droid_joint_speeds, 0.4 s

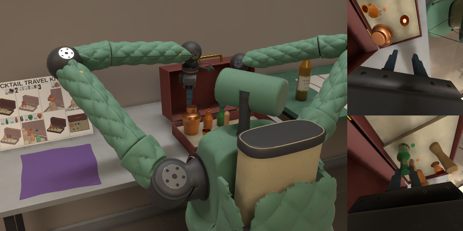R joints -28 126 33 124 128 -56 -35, 618 -259 147, 6 34 -94, -98 19 0, 24. L joints 127 27 -97 119 -57 83 -32, 528 -43 244, 0 0 -100, -86 51 0, 40. Torso joints 448. Base. Camera -876 643 956, 82 -36 -45, -40 -92 0

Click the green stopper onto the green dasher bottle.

[-0.03, -0.01, -0.01, 0.01, -0.02, 0.04, 0.00, 1.00, 0.00, 0.00, 0.00, 0.00, 0.00, 0.00, 0.00, 0.64, -0.001, 0.000, 0.000, 0.000]
